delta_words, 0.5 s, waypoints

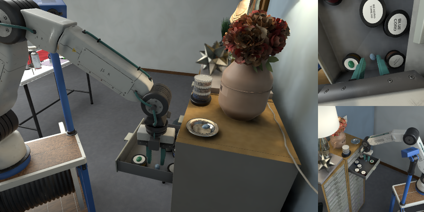R 0 489 530, 0 100 0, 99 0 -17, 32. Camera 519, 1 47 88, 100 -2 0

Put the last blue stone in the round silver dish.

R right 1 down 20 cw 4 close 20
